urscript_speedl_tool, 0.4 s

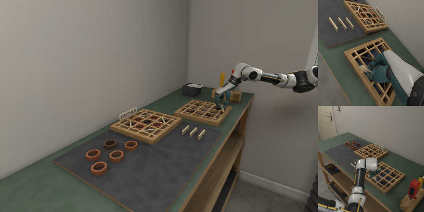R 351 399 988, 4 99 -11, -99 6 12, 2, tips 15 40 124, 21 57 124, 3 56 126, -10 40 66, -21 39 59. Base. Camera 469, -1 36 93, 100 2 0

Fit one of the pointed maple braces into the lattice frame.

speedl(in_tool([-0.135, 0.015, -0.014, 0.13, 0.05, -0.55]), a=5)
rq_move(255)
set_thumb([0.000, 0.000, 0.000])
set_index([0.000, 0.000, 0.000])
set_middle([0.000, 0.000, 0.000])
set_ring([0.000, 0.000, 0.000])
set_little([0.000, 0.000, 0.000])
set_base([0.000, 0.000, 0.000])
